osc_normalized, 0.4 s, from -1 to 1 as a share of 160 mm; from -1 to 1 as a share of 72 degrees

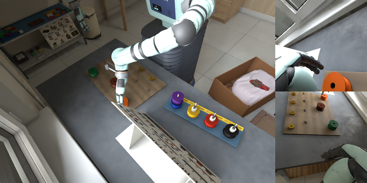R 423 -367 901, -45 -3 -89, 64 69 -34, 81, tips 13 -10 103, 18 89 104, 3 90 105. L 624 180 806, 0 0 -100, -73 -68 0, 66, tips 13 0 105, 20 -79 106, 5 -78 105. Base. Camera 873 618 1500, -38 -47 -80, -72 70 -7

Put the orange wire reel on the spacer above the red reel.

[0.000, 0.000, 0.000, 0.000, 0.000, 0.000, -1.00, 0.000, 0.000, 0.000, 0.000, 0.000, 0.000, 0.000, 0.000, 0.000, 0.003, 0.010, 0.000, 0.000, 0.000, 0.000, -0.64, 0.000, 0.000, 0.000, 0.000, 0.000, 0.000, 0.000, 0.000, 0.000, 0.000, 0.000, 0.000]
